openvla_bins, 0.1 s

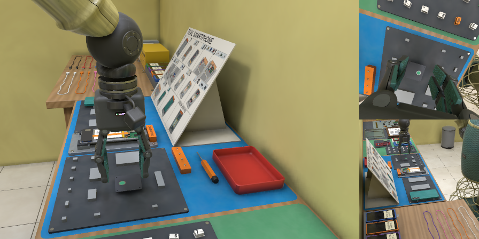R -105 88 538, -1 92 39, -97 8 -21, 59. Camera 359, 2 -92 -39

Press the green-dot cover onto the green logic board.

129 135 130 128 128 128 134
